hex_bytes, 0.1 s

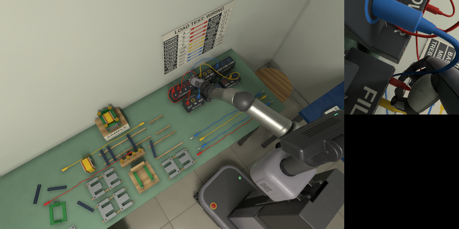R 154 1251 792, 6 48 87, -99 -8 12, 4, tips 11 26 90, 15 48 92, 6 38 52, -9 36 47. Base. Camera 1329, 1 92 40, 100 -1 0

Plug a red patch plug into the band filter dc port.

7EE7FF7DD800800800E1980E7EA80C80082E7FD8007F381B8007F381A800800800
